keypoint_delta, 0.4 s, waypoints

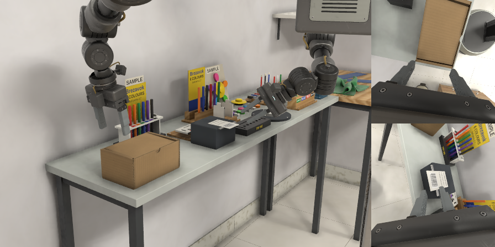R 208 426 1458, -81 58 10, -50 -77 40, 29. L -193 372 1161, 13 98 16, 78 0 -62, 81. Base. Camera 537, 0 30 95, 100 0 0

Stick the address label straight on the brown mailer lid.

R473517493500499500500499500 L500500500 B500500500
